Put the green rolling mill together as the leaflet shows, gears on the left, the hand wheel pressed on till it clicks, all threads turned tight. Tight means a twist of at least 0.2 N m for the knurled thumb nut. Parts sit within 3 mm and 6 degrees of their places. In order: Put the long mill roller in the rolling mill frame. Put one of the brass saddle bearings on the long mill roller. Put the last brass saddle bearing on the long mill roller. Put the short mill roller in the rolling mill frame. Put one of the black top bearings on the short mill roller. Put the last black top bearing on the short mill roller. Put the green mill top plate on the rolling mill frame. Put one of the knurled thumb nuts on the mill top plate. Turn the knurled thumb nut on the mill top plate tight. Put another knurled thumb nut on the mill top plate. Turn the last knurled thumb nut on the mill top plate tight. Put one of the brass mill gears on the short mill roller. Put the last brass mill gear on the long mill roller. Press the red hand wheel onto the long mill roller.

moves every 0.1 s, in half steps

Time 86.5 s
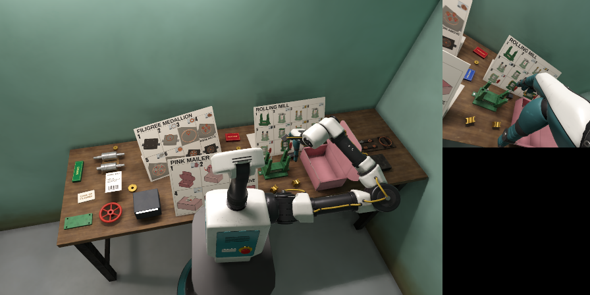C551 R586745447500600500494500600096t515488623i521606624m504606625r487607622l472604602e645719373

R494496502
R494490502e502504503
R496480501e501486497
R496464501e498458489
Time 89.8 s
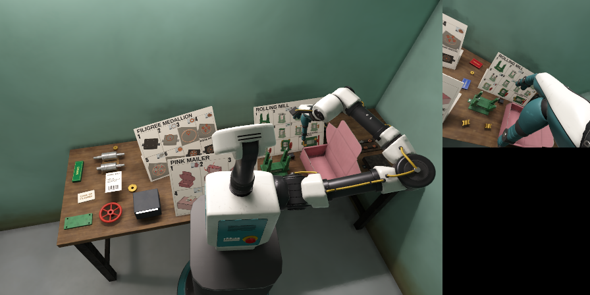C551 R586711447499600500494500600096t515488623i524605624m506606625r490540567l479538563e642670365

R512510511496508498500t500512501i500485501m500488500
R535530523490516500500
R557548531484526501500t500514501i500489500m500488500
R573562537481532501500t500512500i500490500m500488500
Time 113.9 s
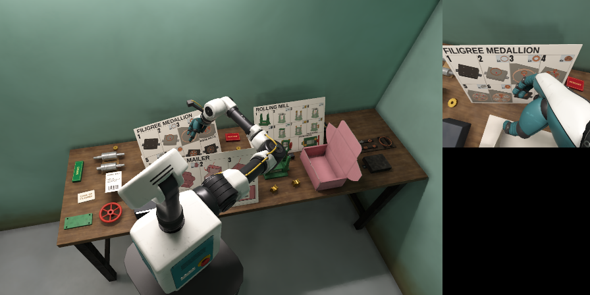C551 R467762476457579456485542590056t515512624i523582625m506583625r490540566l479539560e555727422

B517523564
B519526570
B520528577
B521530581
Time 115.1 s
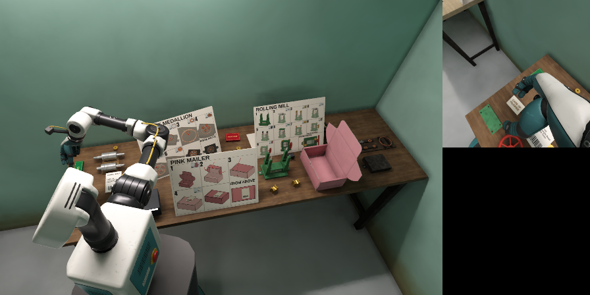C551 R339762429494579439433542562056t515512624i523582625m506583625r490540566l479539560e442726440

B514519552
B511516543
B509512532
B506508523
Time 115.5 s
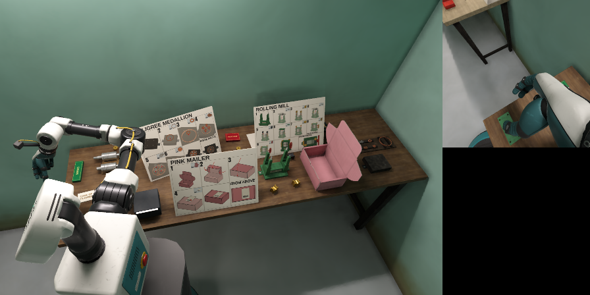C551 R321762412501579439426542553056t515512624i523582625m506583625r490540566l479539560e420726435

B503504512
hold
hold
hold
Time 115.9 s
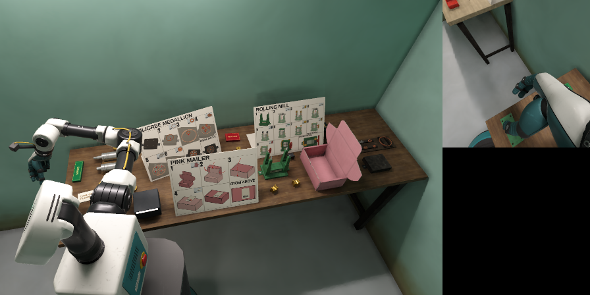C551 R320762411501579439426542552056t515512624i523582625m506583625r490540566l479539560e416726433

hold
hold
hold
hold
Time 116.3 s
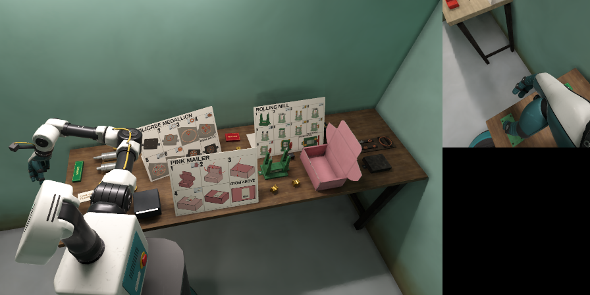C551 R320762410501579439426542553056t515512624i523582625m506583625r490540566l479539560e416726433

hold
R508512523506506494500
R516528549512512489500
R524542575518516483500
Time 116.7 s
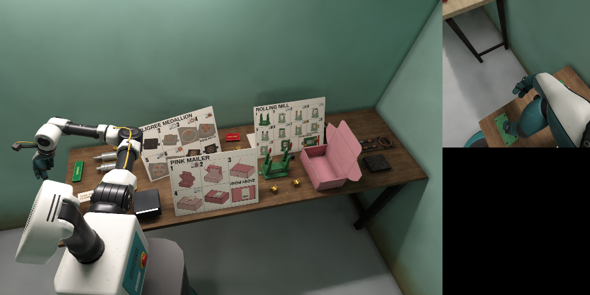C551 R322766417502582443430542558056t515512624i523582625m506583625r490540566l479539560e417725434

R530548584521516481500
R533552589521518481500
R533552589522520483500
R535552587522520483500
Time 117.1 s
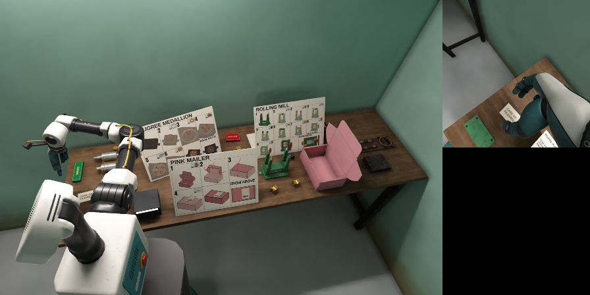C551 R328776435506589454444541572056t515512624i523582625m506583625r490540566l479539560e419723435

R538552588522520483500
R539550587520520484500
R541550586522520485500
R544550586523518487500
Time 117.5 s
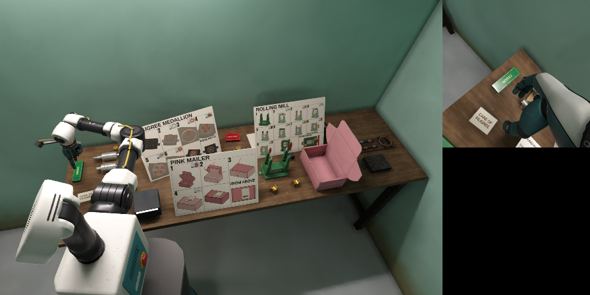C551 R335787452510593465458536583056t515512624i523582625m506583625r490540566l479539560e420724434

R547550587523518487500
R548548586521518488500
R549548583521520488500
R552548583522520490500
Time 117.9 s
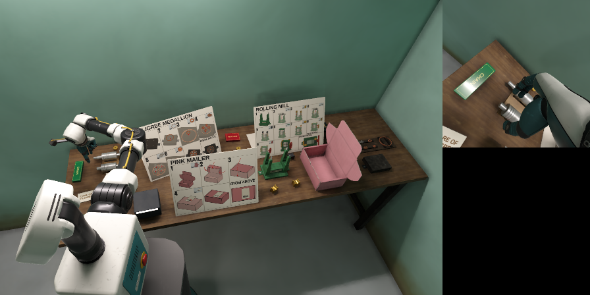C551 R345797470514596477472526592056t515512624i523582625m506583625r490540566l479539560e420726434

R550546582523520492500
R549542576522518493500
R546538568520516494500
R539530554517512493500
